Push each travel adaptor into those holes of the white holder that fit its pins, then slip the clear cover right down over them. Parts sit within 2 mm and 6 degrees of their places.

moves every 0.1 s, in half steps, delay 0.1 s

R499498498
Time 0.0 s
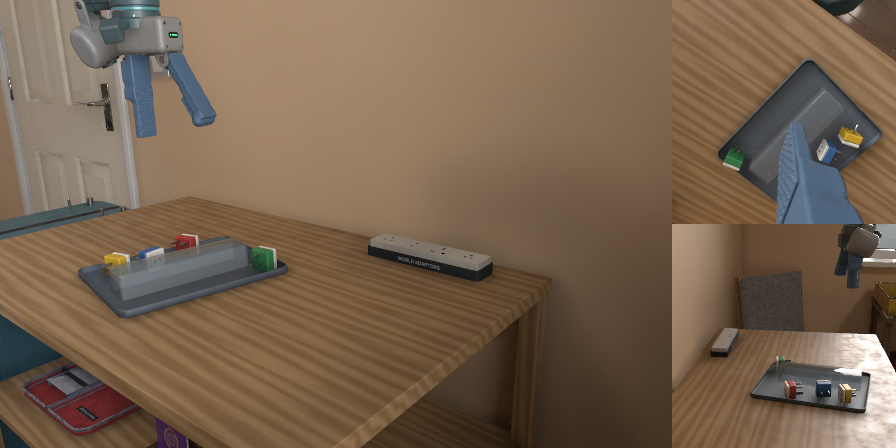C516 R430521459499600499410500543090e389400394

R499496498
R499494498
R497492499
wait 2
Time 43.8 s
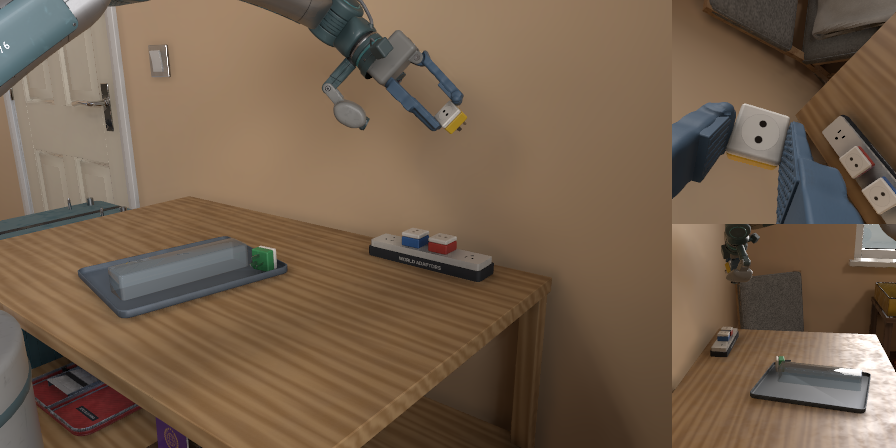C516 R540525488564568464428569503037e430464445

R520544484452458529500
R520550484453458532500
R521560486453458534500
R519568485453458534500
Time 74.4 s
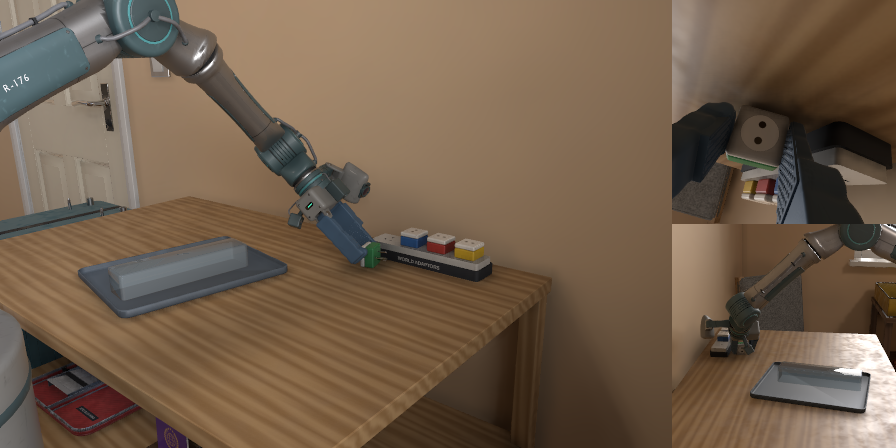C516 R512584504564571470542500591037e425480462

R498430501485486507500
R500436500469472514500
R503458501457462517500
R504478504453458520500
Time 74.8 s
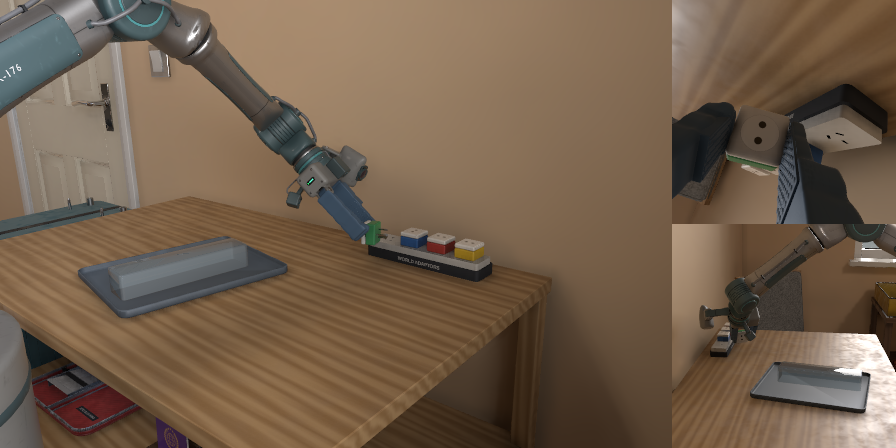C516 R512572505564571469532512594037e423474460

R504490503452456523500
R503488503453456523500
R503488502454456524500
R503490502453456524500
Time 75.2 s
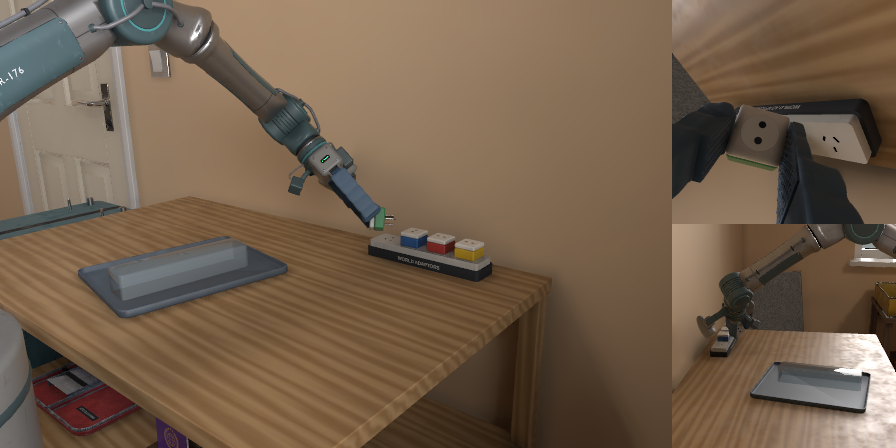C516 R513569506562570465498546589037e423476461

R503490503453456527500
R504488505453456528500
R502488503454456529500
R502490503454456528500
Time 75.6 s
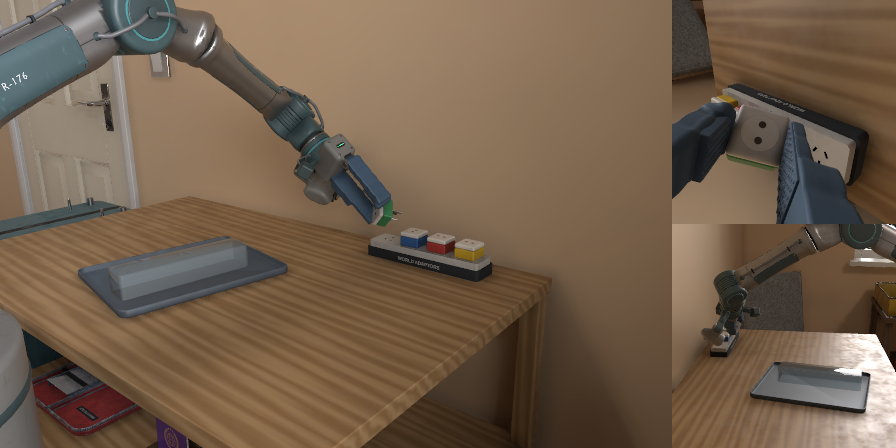C516 R514567506561570462466566567037e424479462

R504488503455456528500
R503490503456456530500
R503490503457456531500
R503490503458456532500
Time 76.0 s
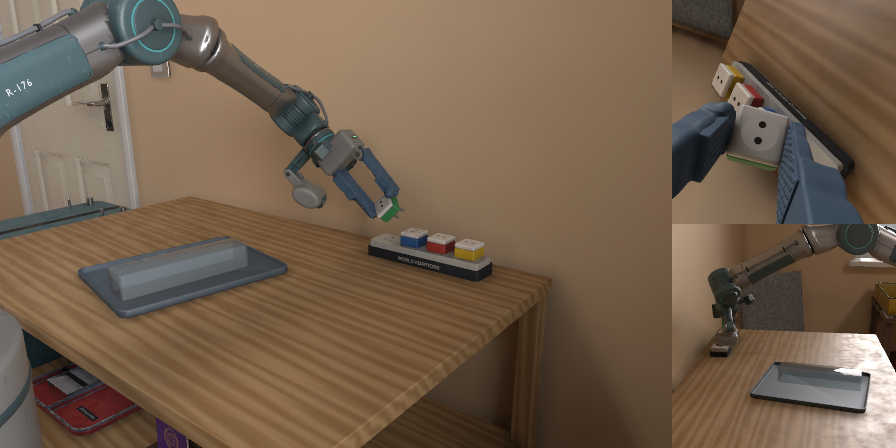C516 R515566508559569458433570522037e425483463

R503488504458454530500
R502490502458454530500
R502488504459456532500
R504488503459456533500
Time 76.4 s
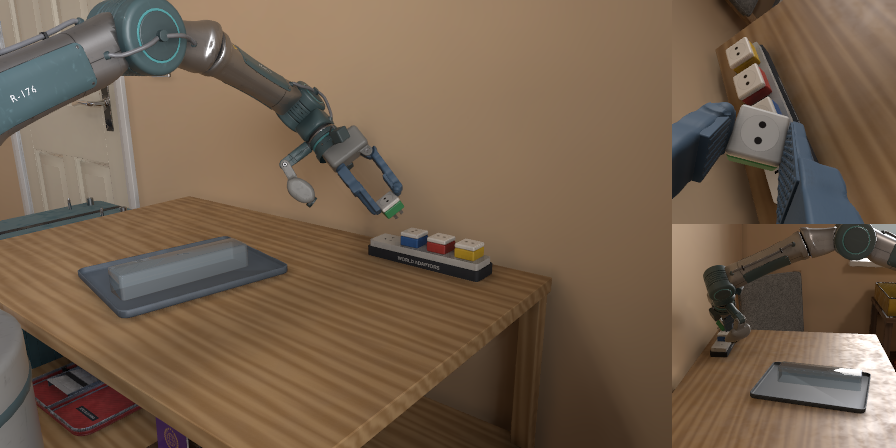C516 R516564509557570456418553478037e426487464

R503490503459456534500
R503490503461456533500
R501500503465456532500
R501510503469460527500
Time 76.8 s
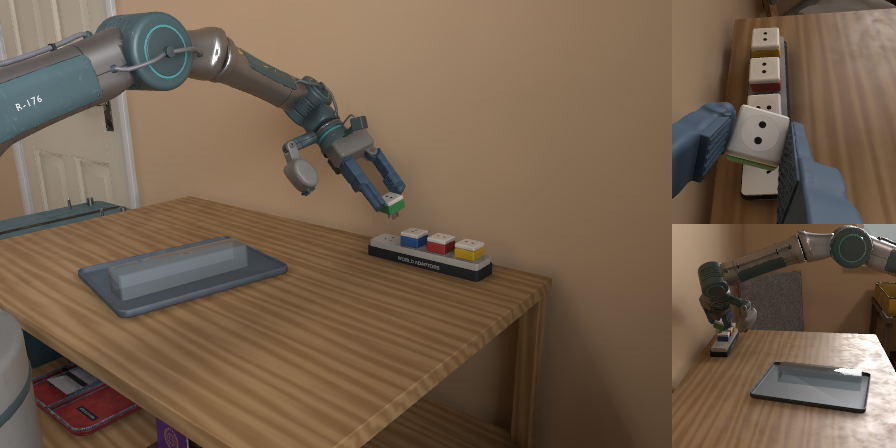C516 R517563510553571453422520441037e428492466

R499522502481476518500
R497528500
R499518499499498501500
hold
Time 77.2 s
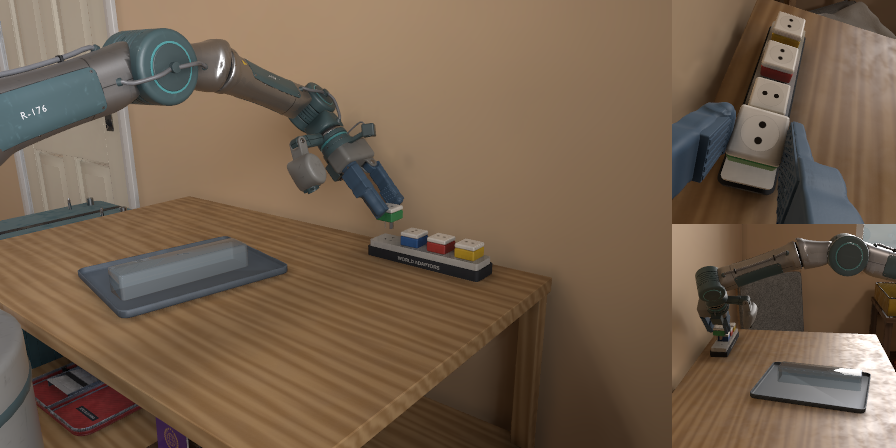C516 R518567510552571453433500426037e429497467

hold
hold
R496498498
hold
R495498497
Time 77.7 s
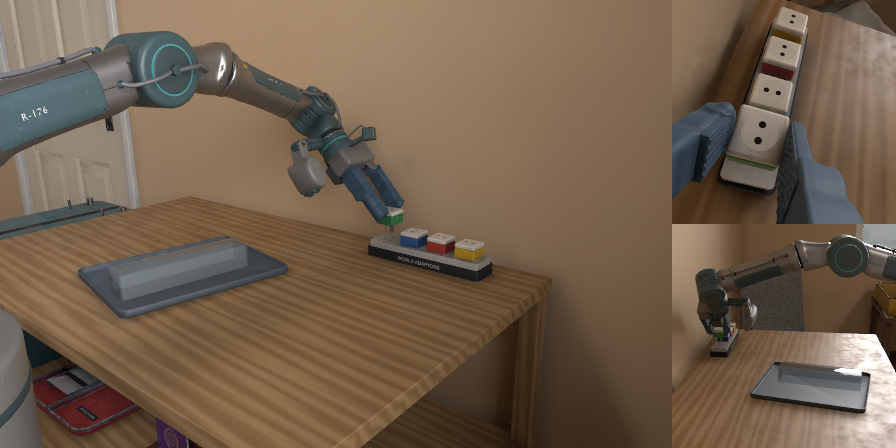C516 R518568511552571453433499426037e429497467

hold
hold
hold
R497498497
R497502497
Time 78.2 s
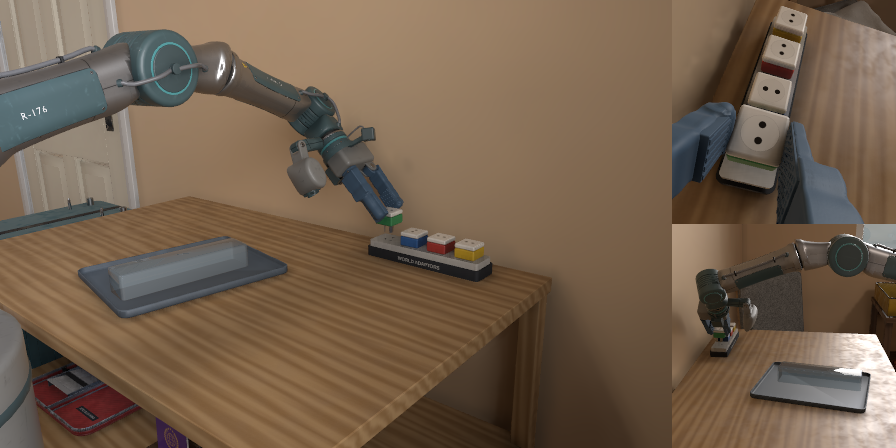C516 R518568510552571453433500426037e429497467

R500506497
R500508497
R497506497
R496504498
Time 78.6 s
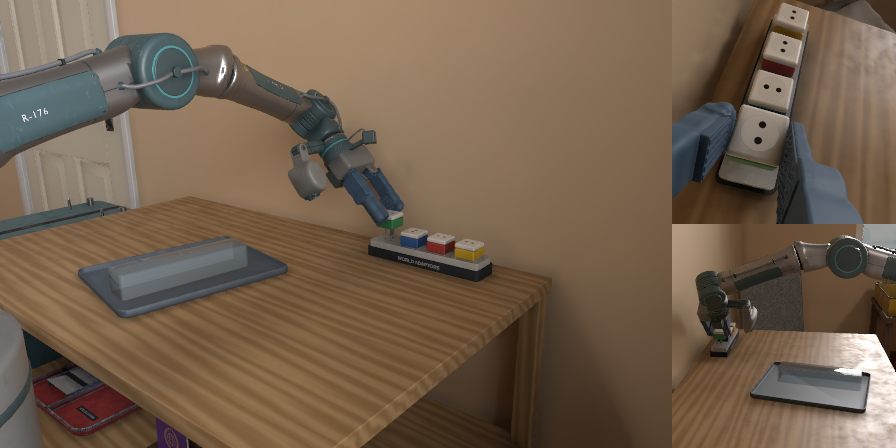C516 R518570510552571453433499426037e429498467

R496506498
R497508497
R497508497
R499508499
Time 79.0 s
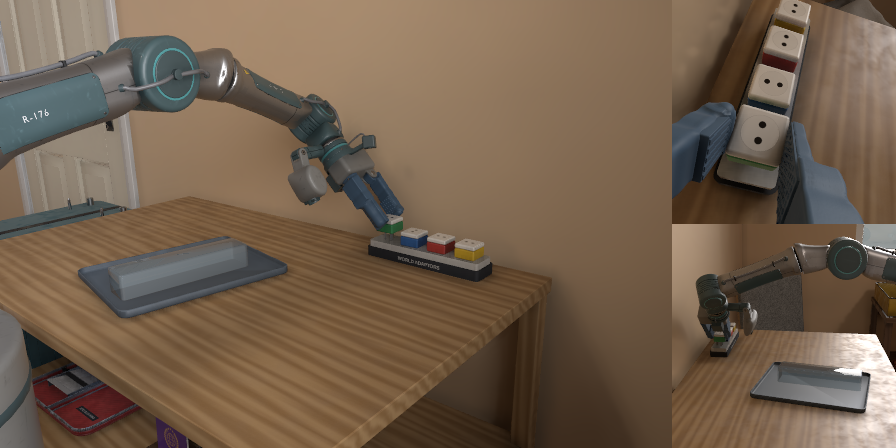C516 R518572510552571453433499426037e429499467

R497510500
R496510498
R497508497
R497508497
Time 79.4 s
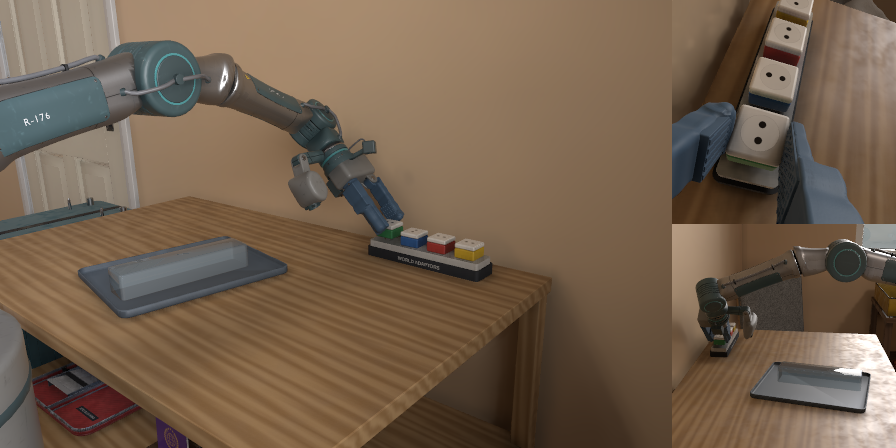C516 R518575510552571453433499426037e430501467

R499508499
R497506500
R497506500
hold
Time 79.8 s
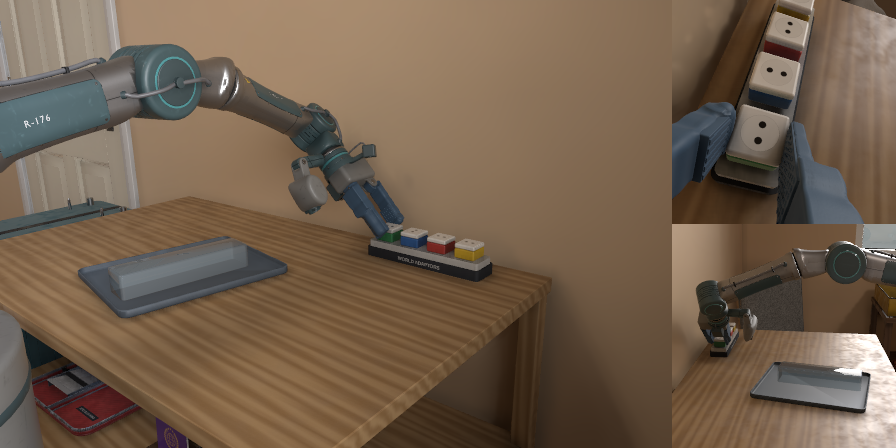C516 R518576510552571453433499426037e430502468

hold
R499502499
R499498499500498500510
R499498499500500500508
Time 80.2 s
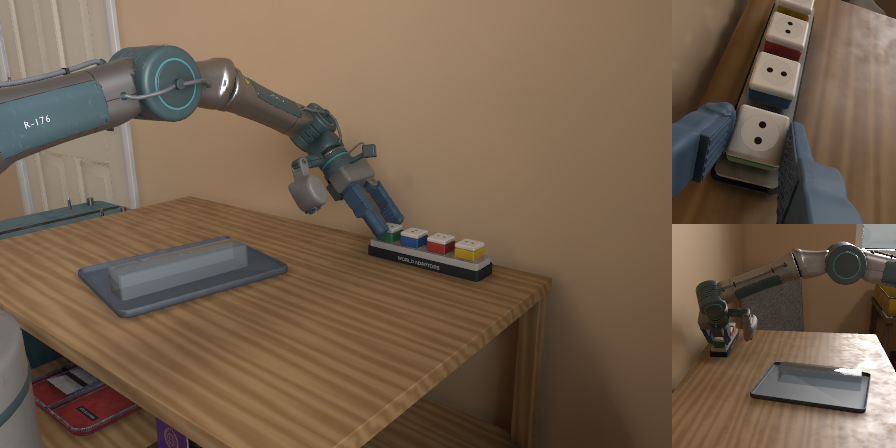C516 R518576510552571452433499426037e430502468

R499498498500500500500
hold
R497494497
R493486498
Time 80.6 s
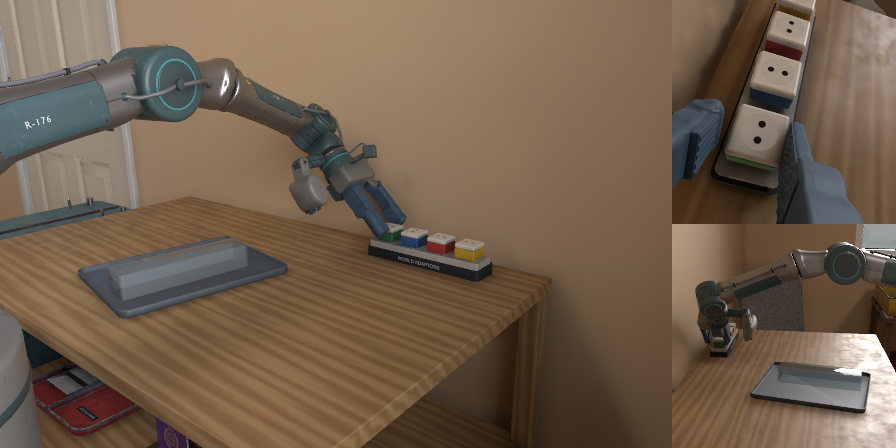C516 R518576510552571452433499425045e430502468

R486474502500500500527
R480456507
R470446511500504500500
R439444503500522500500
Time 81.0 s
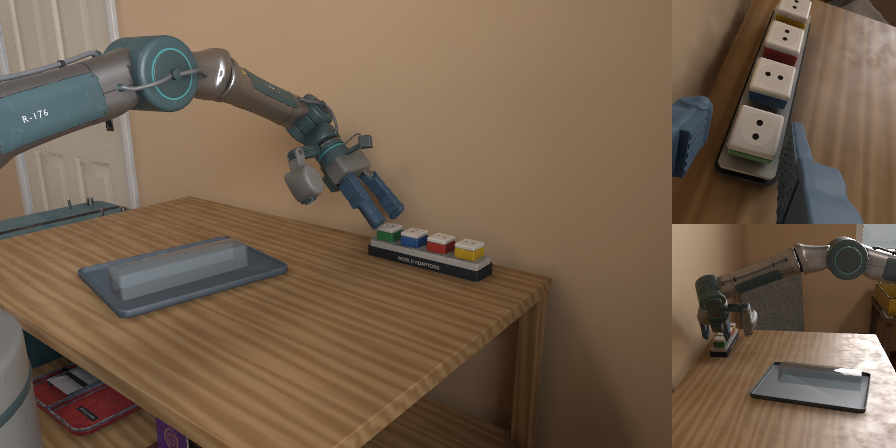C516 R516570512552571452433499425064e428499468

R404450491500542500500
R381468477500558500500
R371486466497568500500
R367496461497572501500
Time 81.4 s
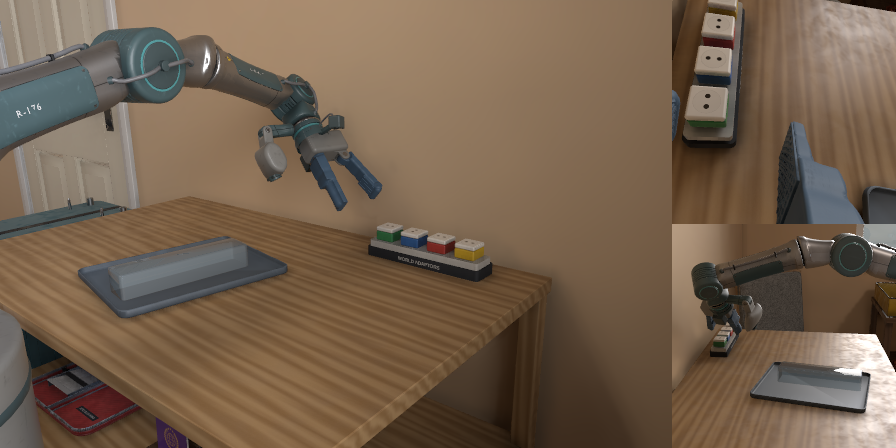C516 R496562510535571439414500450072e424496470

R367500461497572501500
R367496461497574501500
R367498464497574503500
R366498466498574502500
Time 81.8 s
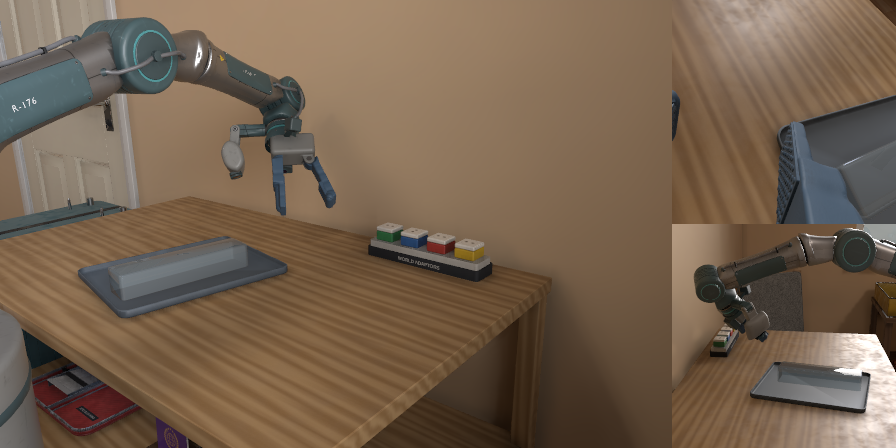C516 R470562503501570428400500498072e421493471

R367498467498574502500
R367498468498574502500
R370498471501574502500
R374500474501572502500
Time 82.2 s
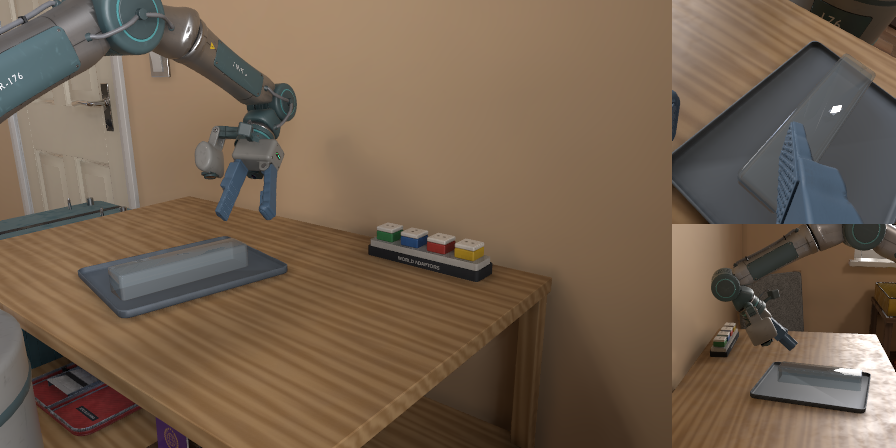C516 R443562496466569436412500547072e419479465

R387504476499566503500
R426516485498544501500
R466526494500520500500
R490522499
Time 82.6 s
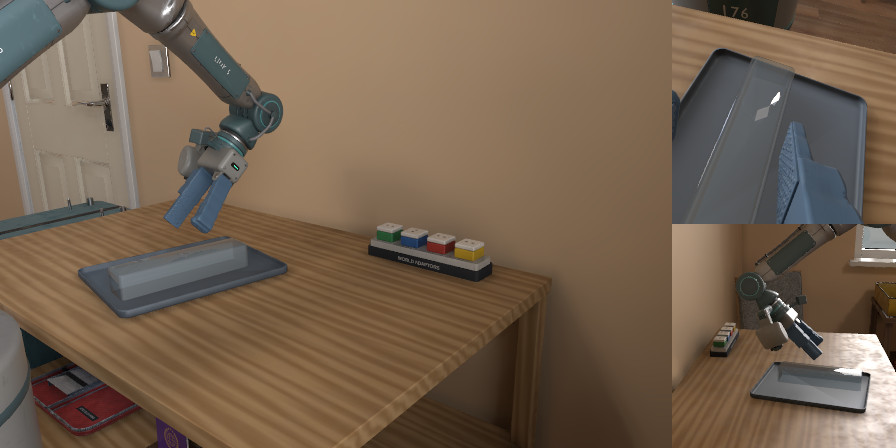C516 R424563493445568452435500576072e416465458

hold
hold
hold
hold
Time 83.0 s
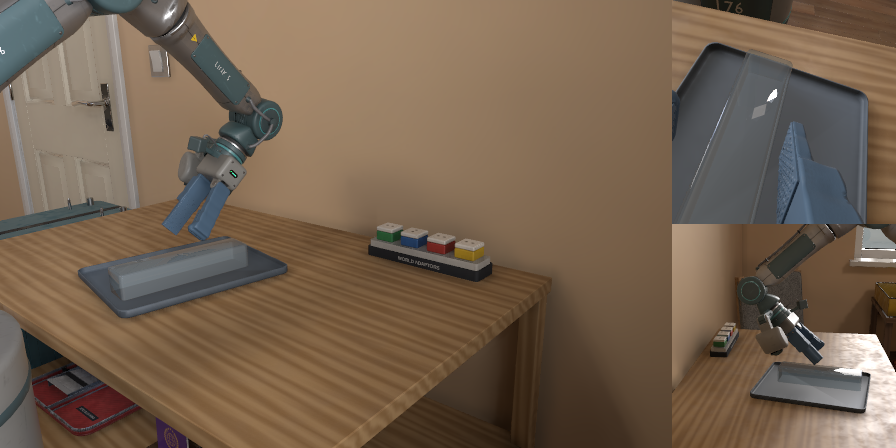C516 R423566493444569454436500577072e417466458

hold
R501498498
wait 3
R491520495
R485542490499500502500
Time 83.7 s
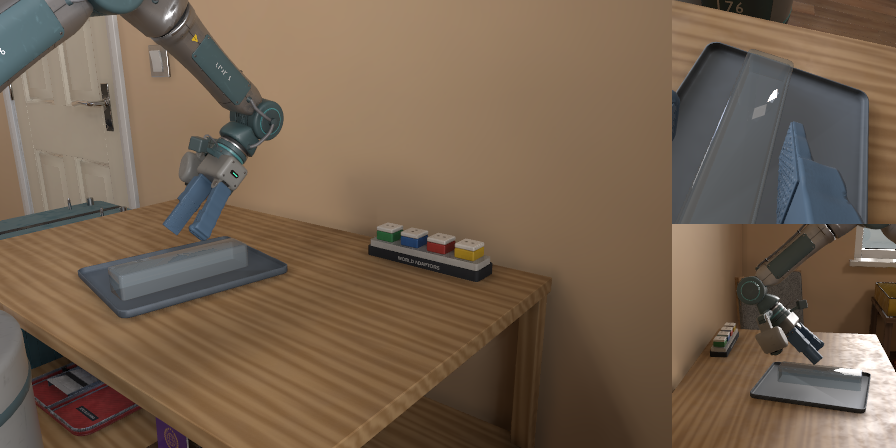C516 R423566493444569454436500577072e417466458

R479550485
R479544482
R480532481
R484520484
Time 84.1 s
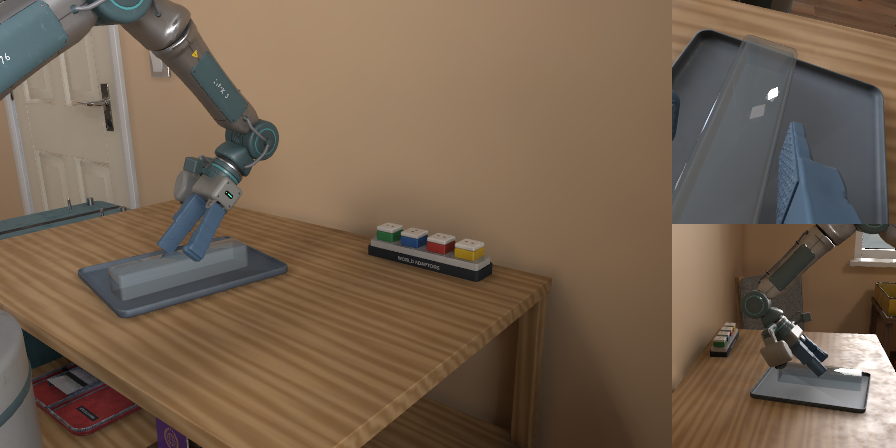C516 R420576490443567453436500577072e417469460

R490510487
R495504491
hold
hold
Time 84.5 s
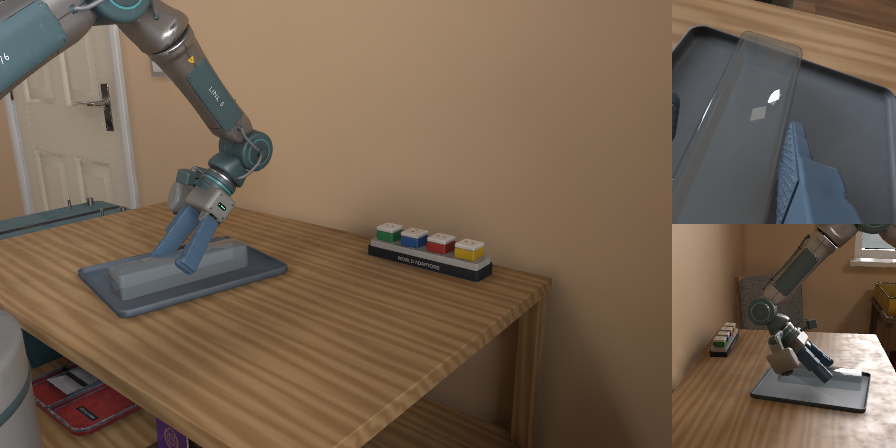C516 R418579488443568453436500577072e417469460

R500498500501500498485
hold
R498498499
hold
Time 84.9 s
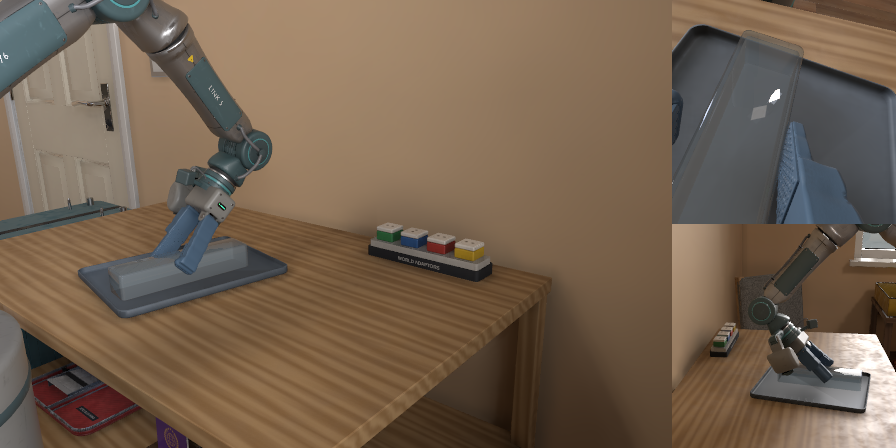C516 R418579488444568454436500577063e417469460

hold
hold
R498498499500500500496
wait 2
R498472499
R507446498501498498500
R541434498511484496500
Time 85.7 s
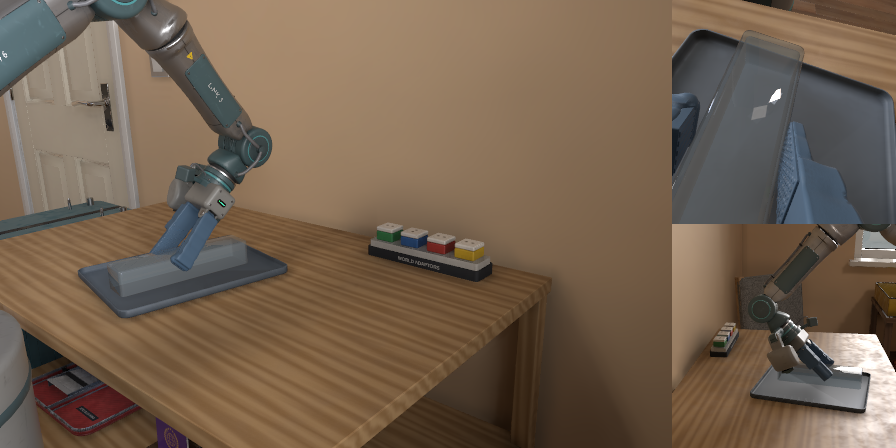C516 R418578488443568454437500577060e417468459

R579440499521470491500
R610460501525456488500
R626478500525450485500
R631490502520444487500
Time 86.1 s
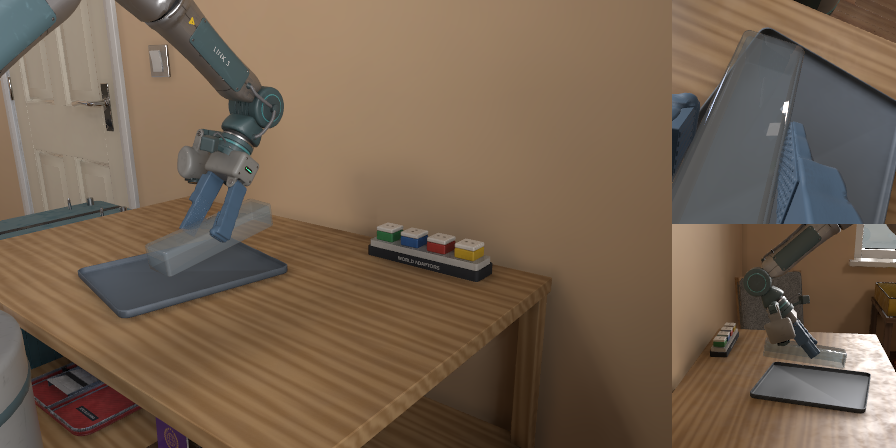C516 R436566488459578453420494560060e416461454

R631492502517444486500
R632492500513442487500
R633490500509442486500
R631490501505440486500
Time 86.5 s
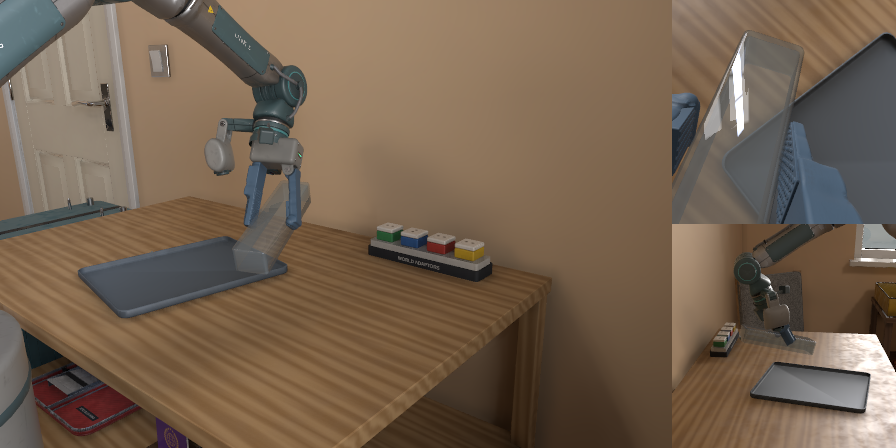C516 R463565488485586452403496523060e420463453

R630488500500440486500
R630488502495442486500
R632488501490442488500
R633488502486442488500
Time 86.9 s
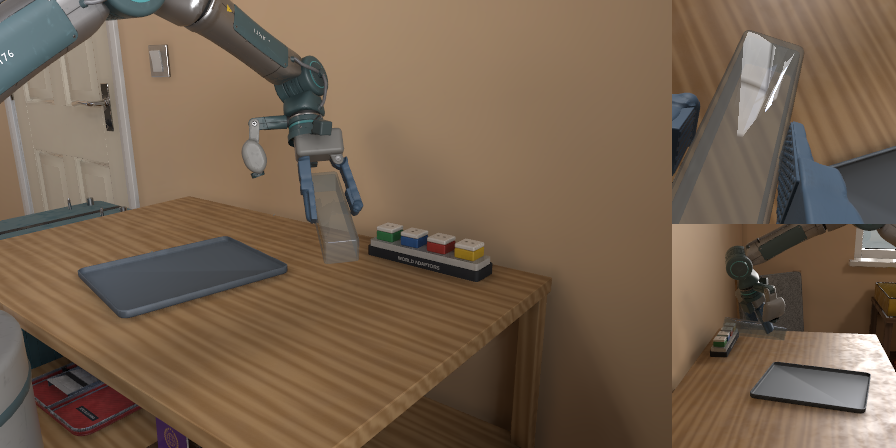C516 R491563489512586451402503482060e425468453

R631486503482444488500
R629486501479446488500
R628488500476448489500
R624496503474450489500
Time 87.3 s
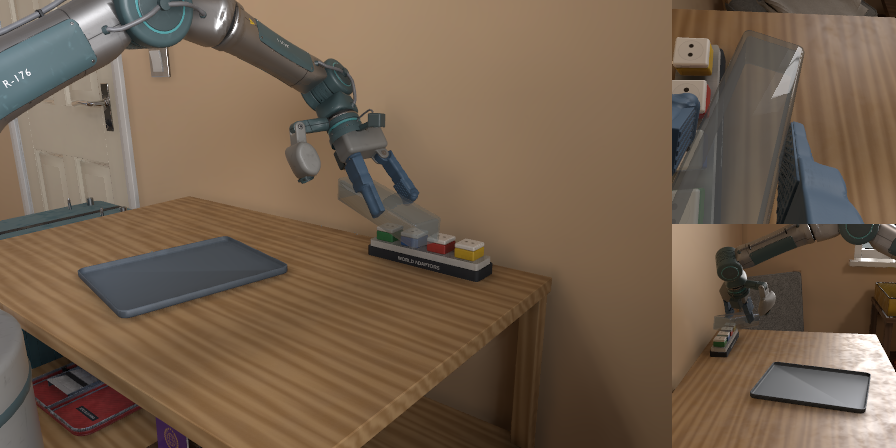C516 R518560489537578450417504445060e432477455

R609506502474458488500
R567520502484472491500
R524528502
R500518500
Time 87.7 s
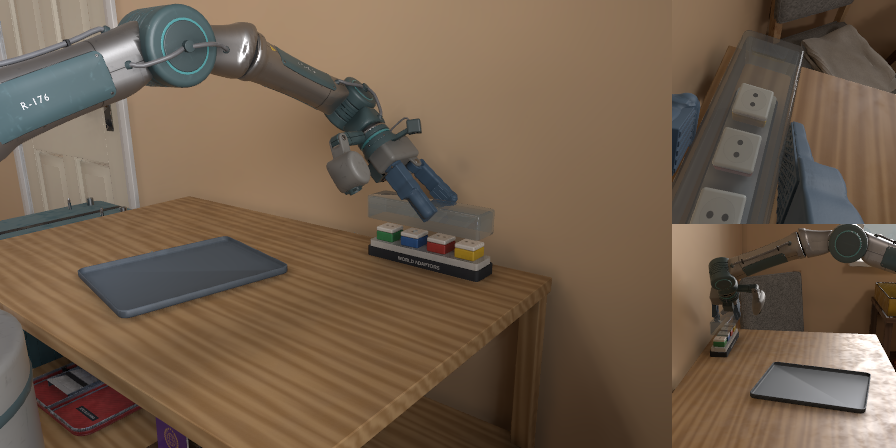C516 R537562489552569450432498427060e438490456

R496508498
hold
hold
R499508498506500498500
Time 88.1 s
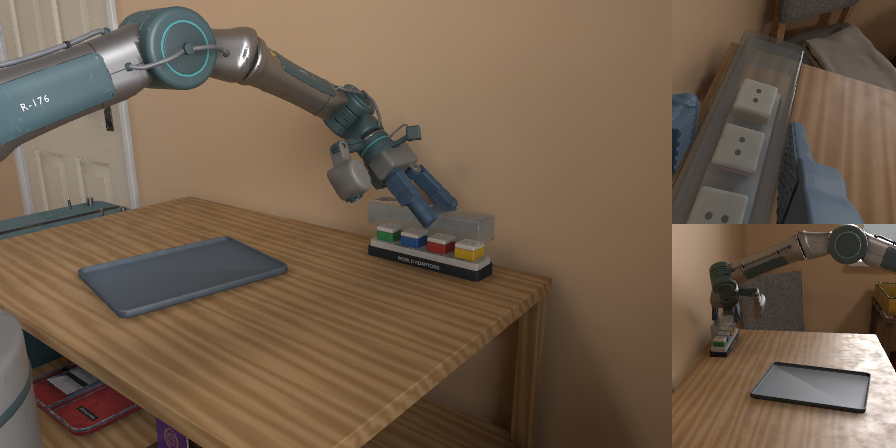C516 R537565489554569451433499426060e438491457

R497520497512500495500
R496526496512500495500
R495524494510500496500
R496520496
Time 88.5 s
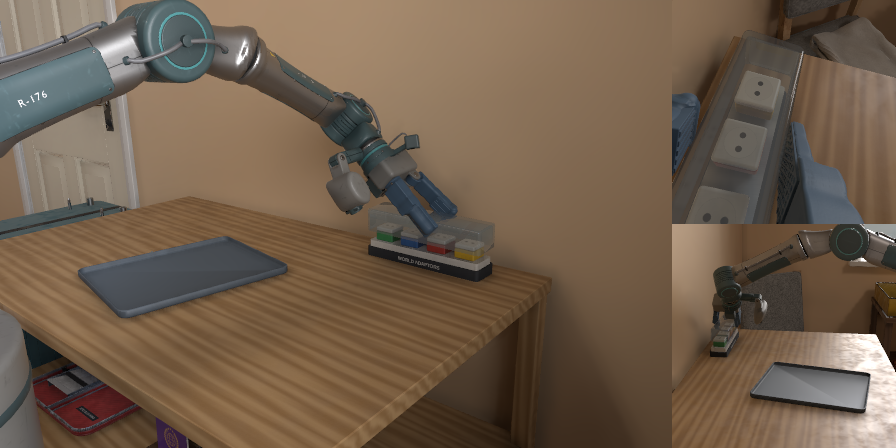C516 R537570489556570455433506426060e438488455

R497514497
R497508500
R497504500
R491500503
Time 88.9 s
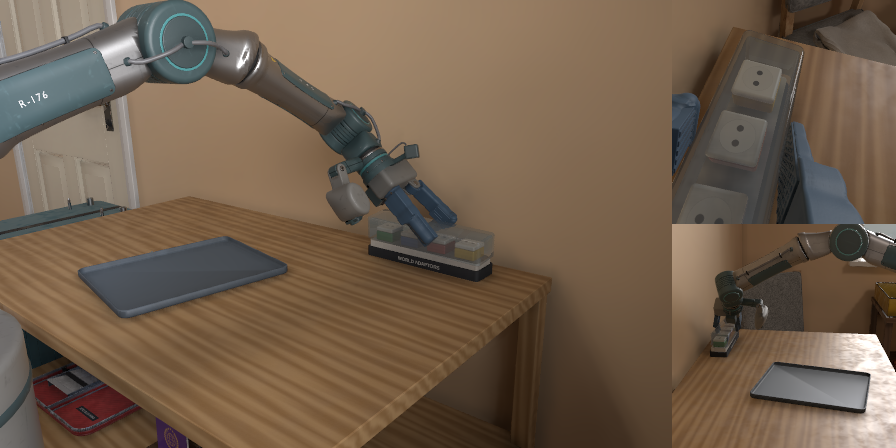C516 R537573489556570456433507426060e438489455

R489498505
R491498505499500496500
R496500504497500494500
R498498504
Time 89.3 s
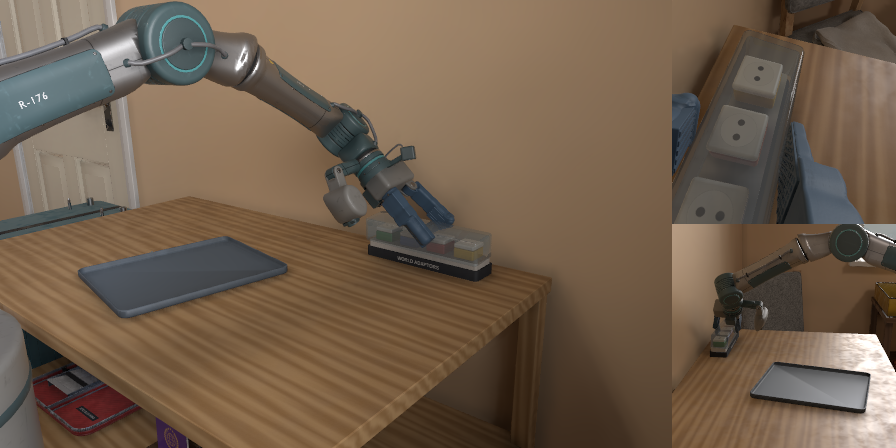C516 R536574490557569455433507426060e438489456

R501496507
hold
R500498503
R500502503
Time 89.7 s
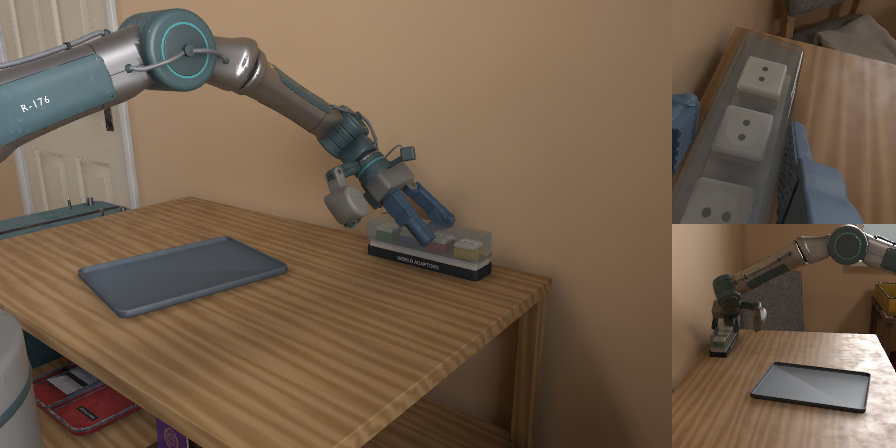C516 R537574491557568455433507426060e438491457

R499504501500500500500
R500506500497500503500
R500506500494500506500
R499506501493500507500
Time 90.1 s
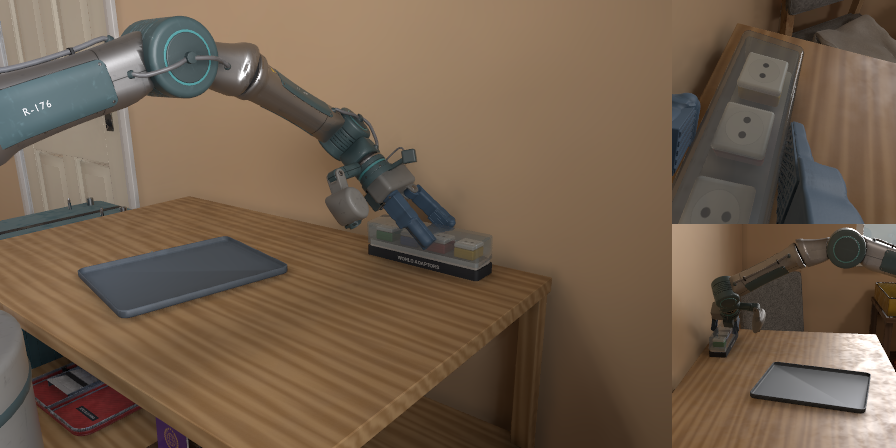C516 R537575491556569454433505426060e438493458

R497506500493500504500
R497502500497500503500
R496502498499500501500
hold
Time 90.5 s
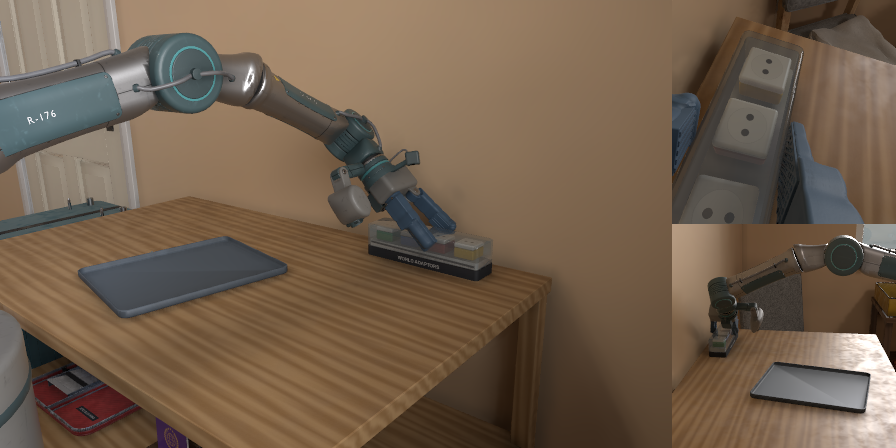C516 R537576491554569451433500426060e439499459

hold
R499500499
R499500499500500500510
hold
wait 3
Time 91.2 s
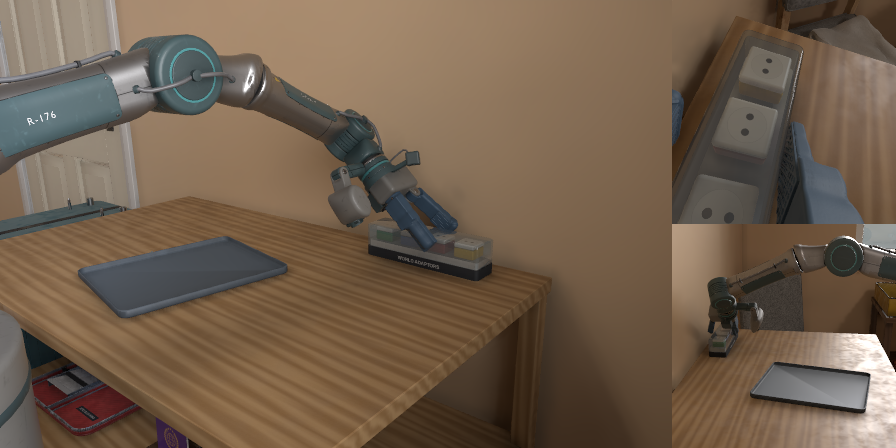C516 R537576491554569451433499426070e439499459

hold
R496494496
R492488494
R487472498
R481452506
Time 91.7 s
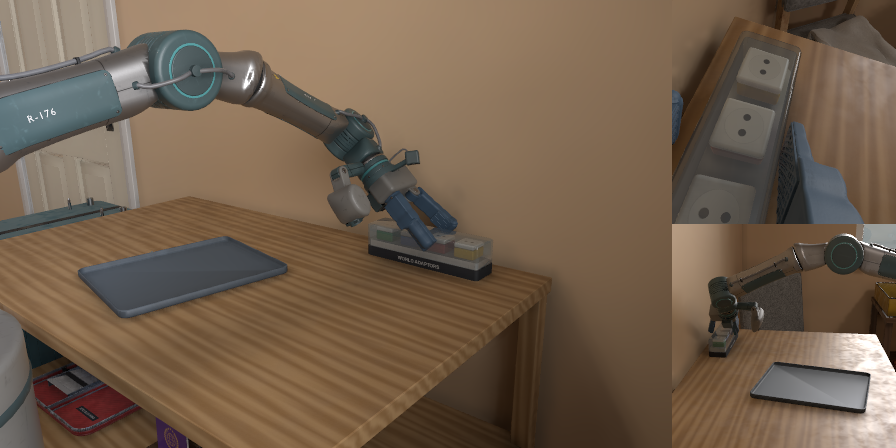C516 R537575491554569451433499426070e439498458

R474434513
R469420514
R463416503
R454418490
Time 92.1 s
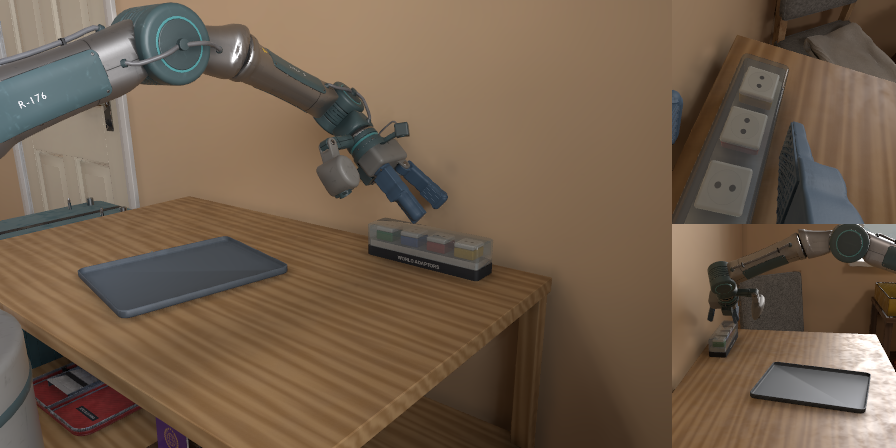C516 R533564493554569451433500426070e436489458

R446426475
R444438470500500500520
R454456469
R463472474
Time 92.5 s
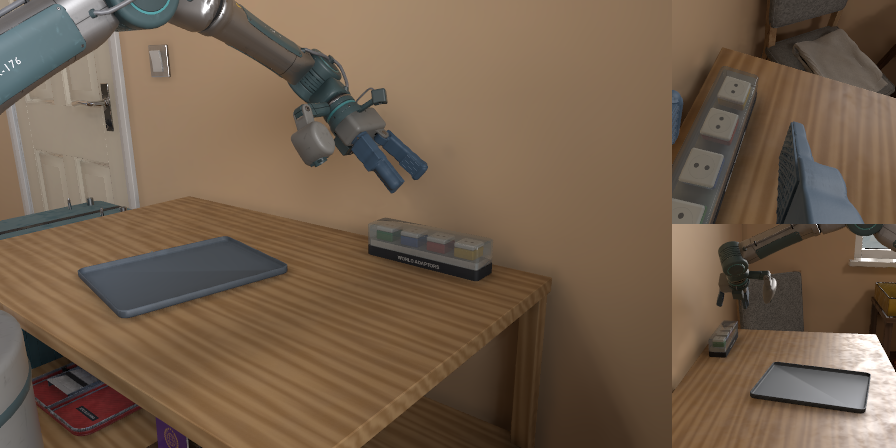C516 R521548489554569452434500425071e428471454

R478486484
hold
hold
hold
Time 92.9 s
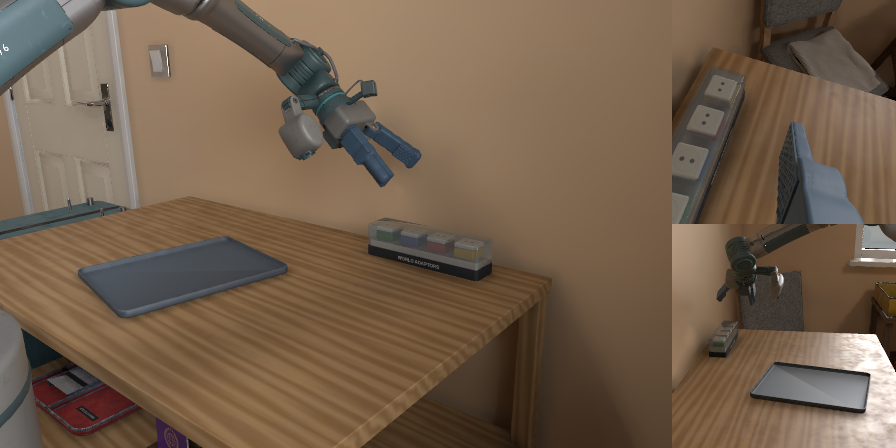C516 R518546486554569451433500425090e425465451

hold
hold
hold
hold
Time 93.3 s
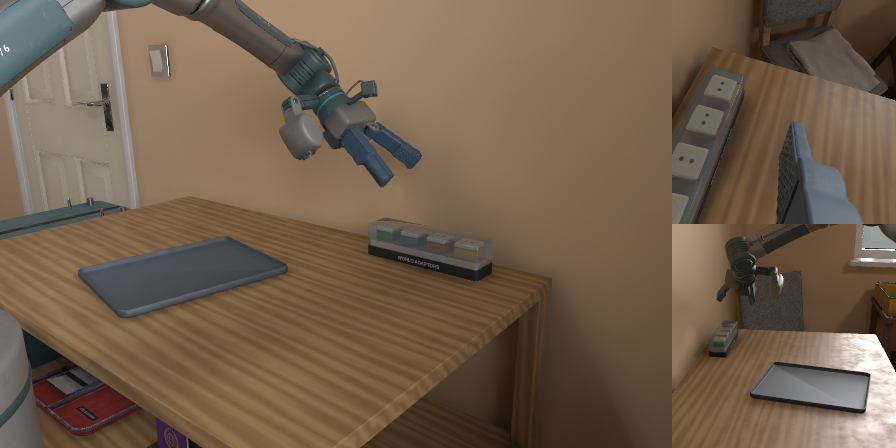C516 R518546486554569451433500426090e425465451

R497496500
hold
hold
